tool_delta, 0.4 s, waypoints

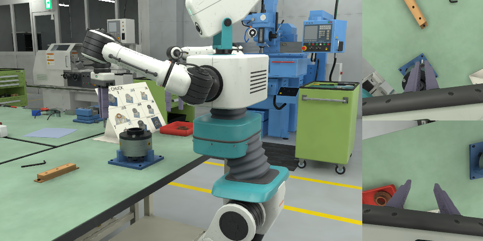R -31 277 1697, 0 100 0, -77 0 -64, 64. L -303 254 1395, 0 100 0, -57 0 82, 12. Base. Camera 1256, 0 20 98, 100 0 0

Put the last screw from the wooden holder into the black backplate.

R500500500500500500501 L420511501499500414488 B500500500
